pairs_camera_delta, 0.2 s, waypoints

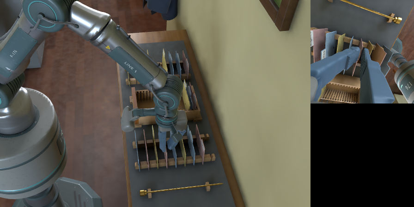R 32 140 1130, -2 69 73, -99 8 -10, 8. Base. Camera 1041, 1 -69 -73

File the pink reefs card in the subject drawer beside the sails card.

position x=+1 y=+15 z=+17 rotation rx=+0.0 ry=-0.1 rz=+0.1 grip=+1 | base forward=+0 left=+0 turn_left=+0.0
